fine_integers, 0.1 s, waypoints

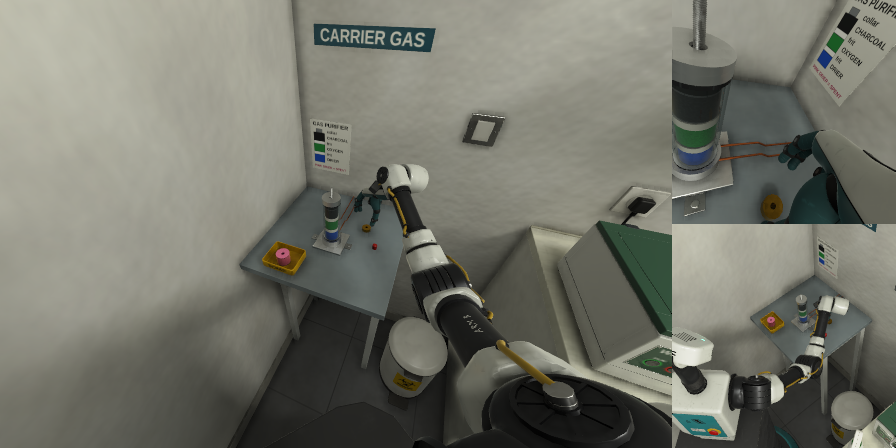R 623 -406 80, 1 20 -98, 100 7 2, 67, tips 15 6 124, 24 88 126, 7 87 126, -10 40 66, -21 39 60. Base. Head -25 40. Camera 83 -41 618, 67 -32 -67, -42 -91 1
62275,-40582,7958,-20382,-21990,-2306,6668,1489,593,12449,2407,8777,12565,655,8744,12589,-987,4016,6610,-2133,3885,5967,0,0,0,-4334,7042

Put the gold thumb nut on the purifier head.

62301,-41329,7103,-20921,-22866,-620,6659,1526,528,12447,2402,8758,12566,654,8729,12589,-991,4023,6598,-2109,3891,5920,13,-35,5,-4316,7042
